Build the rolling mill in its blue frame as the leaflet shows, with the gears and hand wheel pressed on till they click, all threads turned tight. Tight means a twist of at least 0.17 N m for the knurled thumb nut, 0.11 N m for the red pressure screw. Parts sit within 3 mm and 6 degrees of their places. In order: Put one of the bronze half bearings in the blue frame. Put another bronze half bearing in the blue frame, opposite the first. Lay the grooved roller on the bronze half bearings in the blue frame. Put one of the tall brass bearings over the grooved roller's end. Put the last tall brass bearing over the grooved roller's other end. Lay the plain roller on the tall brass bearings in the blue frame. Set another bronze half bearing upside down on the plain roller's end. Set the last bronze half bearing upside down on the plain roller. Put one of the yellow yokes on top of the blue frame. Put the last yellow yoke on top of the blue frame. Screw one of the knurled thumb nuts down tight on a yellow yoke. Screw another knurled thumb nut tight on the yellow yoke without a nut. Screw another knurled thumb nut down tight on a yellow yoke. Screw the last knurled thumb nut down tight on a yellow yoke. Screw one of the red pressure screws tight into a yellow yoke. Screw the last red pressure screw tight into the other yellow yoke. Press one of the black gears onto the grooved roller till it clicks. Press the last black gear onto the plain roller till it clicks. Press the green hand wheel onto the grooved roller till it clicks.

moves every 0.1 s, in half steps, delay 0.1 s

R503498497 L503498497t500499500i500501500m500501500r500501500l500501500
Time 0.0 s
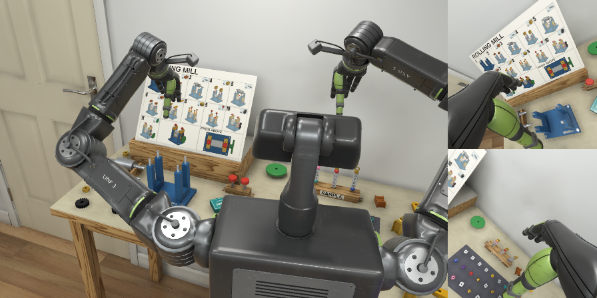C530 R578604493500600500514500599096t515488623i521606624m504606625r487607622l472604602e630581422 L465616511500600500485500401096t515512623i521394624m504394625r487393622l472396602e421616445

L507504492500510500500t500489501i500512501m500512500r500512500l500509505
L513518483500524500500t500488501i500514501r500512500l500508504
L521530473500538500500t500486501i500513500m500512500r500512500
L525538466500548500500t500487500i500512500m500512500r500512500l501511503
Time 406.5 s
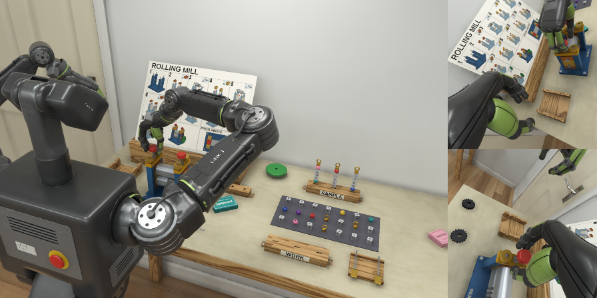C530 R446658519499600501418499558034t515524624i524569626m506577627r490540566l479539560e523605454 L394635542500600500409500458035t515478624i524429625m506428625r490460566l479461559e317629502

R515502567m499487497e470516539
R470502558m499489497e447502551
R435500501i499495499m500498500e458482529
R437496446i500499500m500502501e485468495
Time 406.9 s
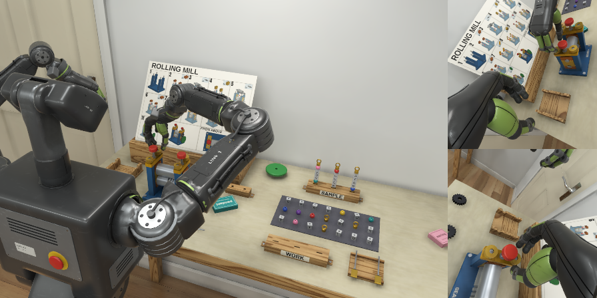C530 R447658529499600500418499557030t515524624i524570626m506568624r490540566l479539560e518607460 L394635542500600500409500458035t515478624i524429625m506428625r490460566l479461559e317628503

R486496421e525476466
R536496429t512509501e550498452
R569496493t507507500e540520472
R566502551t502502500e510532507
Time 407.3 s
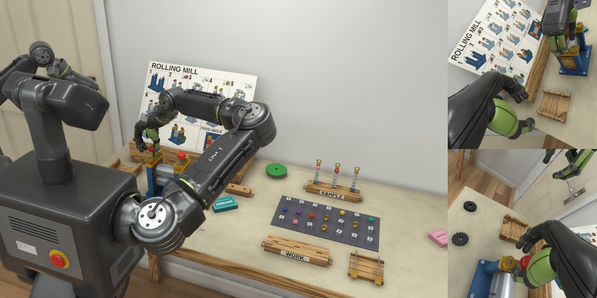C530 R444658517500600501418499557032t514522624i524569626m506570625r490540566l479539560e522603455 L394635541500600500409500458035t515478624i524429625m506428625r490460566l479461559e317628502

R521506575t501500500m498490498
R471506562t499499500m499488497
R435500501m500498499
R438494444m500501500e485464493
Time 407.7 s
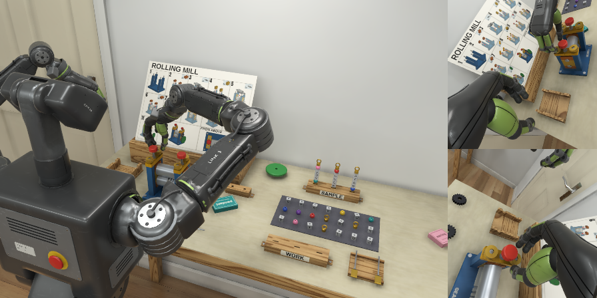C530 R447659529499600500418499557030t516524624i524570626m506569625r490540566l479539560e518608460 L394635542500600500409500458035t515478624i524429625m506428625r490460566l479461559e317628503

R487494419e524470463
R534494427t512508501e548494452
R567496491t508508500e540520472
R566502553t502502500e510534509
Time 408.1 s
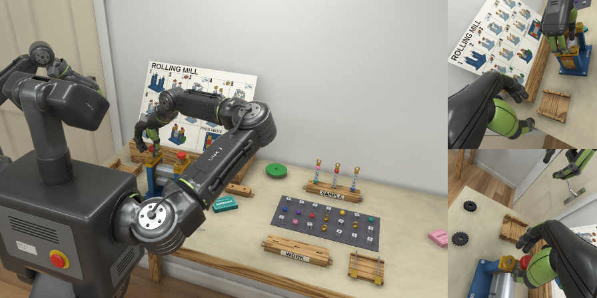C530 R444658517500600501418499557033t513522625i524569626m506570625r490540566l479539560e522603454 L394635541500600500409500458035t515478624i524429625m506428625r490460566l479461559e317628502

R523504578m498490498e473524540
R471504562m499489498e450504550
R435500499m500498500e458482529
R438496442e485466495
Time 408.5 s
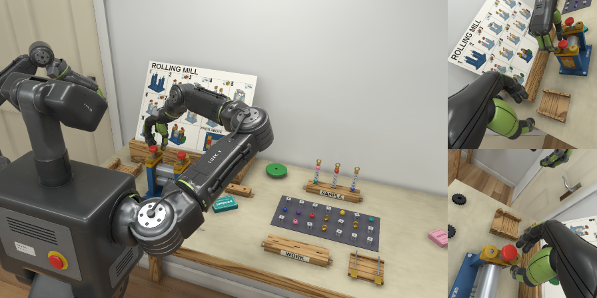C530 R447658529499600500418499557031t515524625i524570626m506569625r490540566l479539560e518607460 L394635542500600500409500458035t515478624i524429625m506428625r490460566l479461559e317628503

R487494419e523474465
R534494429t514507501m500501500e548496452
R567496493t507507500e540522472
R564502551t502502500e512536508
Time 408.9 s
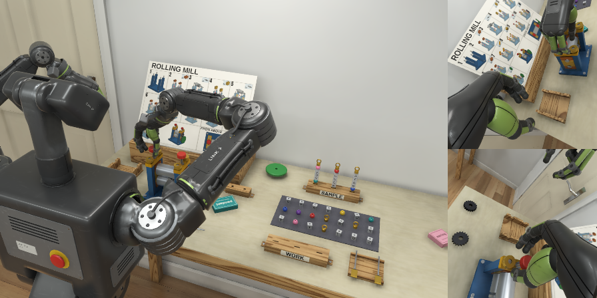C530 R444658517500600501418499557032t514522625i524569626m506570625r490540566l479539560e522602454 L394635541500600500409500458035t515478624i524429625m506428625r490460566l479461559e317628502

R521504575t500500499m498490498e474522538
R471504562t499499500m499489498e450502548
R435500501m500498500e458482529
R438496444e485468495
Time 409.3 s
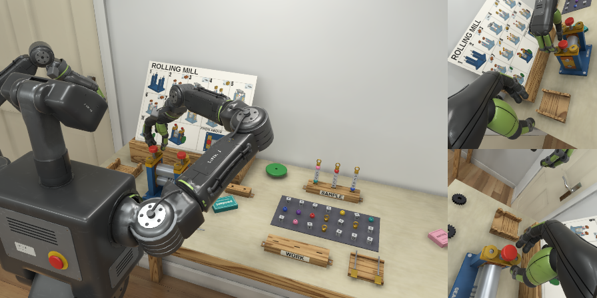C530 R447659529499600500418499557031t516524624i524570626m506569625r490540566l479539560e518607460 L394635542500600500409500458035t515478624i524429625m506428625r490460566l479461559e317628503

R487494419t504502500e523476465
R535496425t513506501m500501500e548496452
R568494489t511508500e540516470
R564500551t503502500
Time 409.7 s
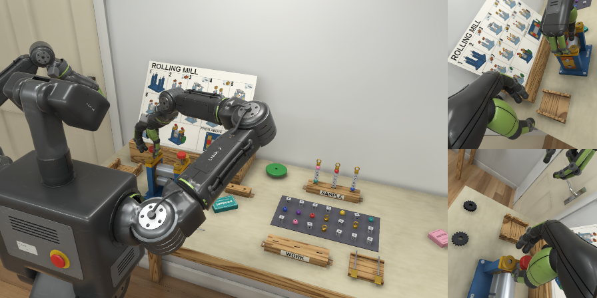C530 R444658517500600501418499557032t513522625i524569626m506570626r490540566l479539560e522602454 L394635541500600500409500458035t515478624i524429625m506428625r490460566l479461559e317628502

R521504577m498490498
R474504567t499499500m498487497
R438500504i498495499m500497499e458480527
R439496444i499499500e483462493
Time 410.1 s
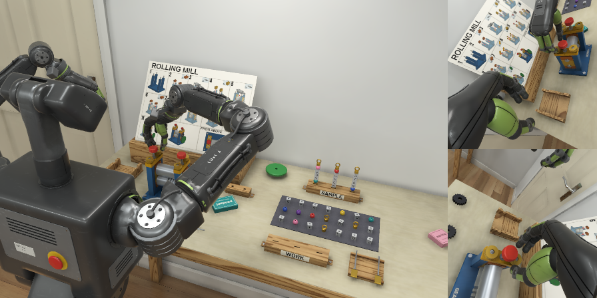C530 R447659529499600500418499557030t516525625i524570626m506569625r490540566l479539560e518607460 L394635542500600500409500458035t515478624i524429625m506428625r490460566l479461559e317628503

R487494417m500502501
R535496425t514503501
R564494488t514507500m500501500
R565500549t503502500e510530509
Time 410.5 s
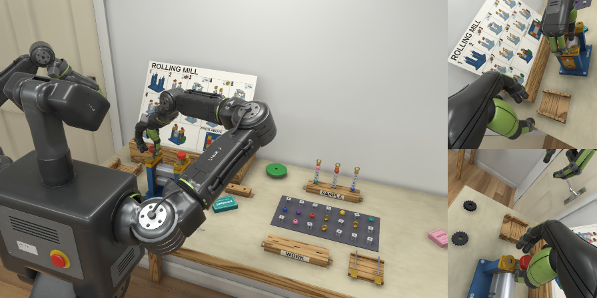C530 R444658518500600501418499557033t513522625i523569626m506570626r490540566l479539560e522603454 L394635541500600500409500458035t515478624i524429625m506428625r490460566l479461559e317629502

R521504575m499489497e475518536
R476504568t498499500m499487497e450502548
R438500504i499495499m500497500e458482527
R438496450i500499499m500501500e482468497
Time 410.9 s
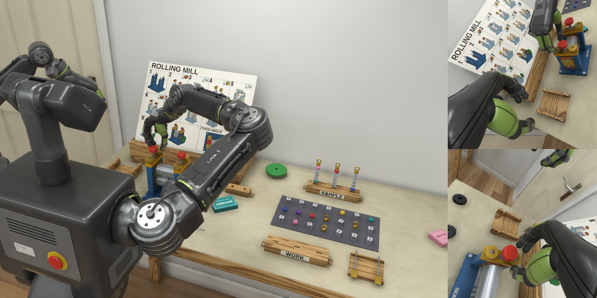C530 R447659529499600500418499557031t516524624i523570626m507569625r490540566l479539560e518607460 L394635542500600500409500458035t515478624i524429625m506428625r490460566l479461559e317628503

R484494447
R527494473t511505501i500501500m500501500
R530494490t514509501
Rt509506500
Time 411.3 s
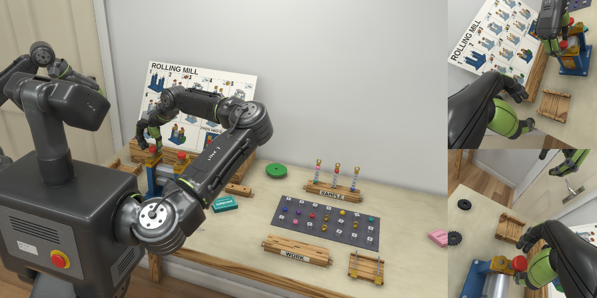C530 R444658523500600501418499557034t510520624i523569625m507570625r490540566l479539560e519604458 L394635541500600500409500458035t515478624i524429625m506428625r490460566l479461559e317629502

R506502502t503501500
Rt500499500
Rt498499500
hold
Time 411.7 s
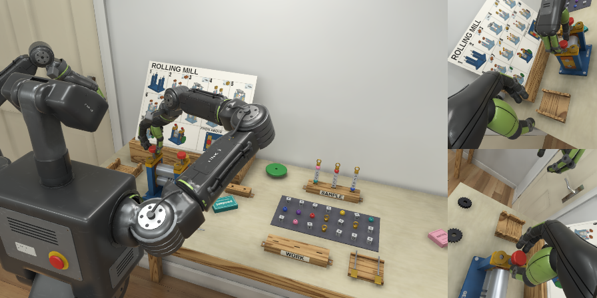C530 R446659523500600500418499557030t516525624i523570625m507570625r490540566l479539560e520605457 L394635542500600500409500458035t515478624i524429625m506428625r490460566l479461559e317629502

R504496495t499505500i500495500m500495500
R506496493
R508496494t500505500i500495500m500495500
R506498495t500505500i500499500m499500500
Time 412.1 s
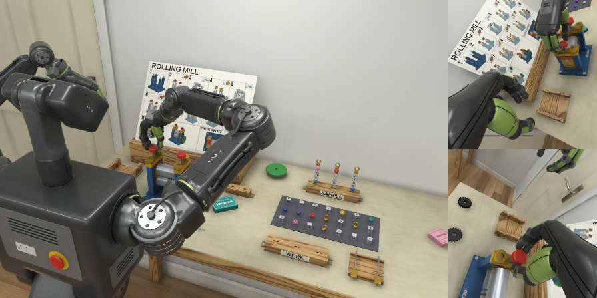C530 R446658523499600501418499557024t515528624i524567626m507567625r490540566l479539560e520605457 L394635542500600500409500458035t515478624i524429625m506428625r490460566l479461559e317629502

hold
Rt500505499i499495499m500496499l500500499
R501498496498508499500t501515495i499488497m500490497r500501498l500500498
R501498496498518499500t503525490i498483495m500485494r500500497l500500497
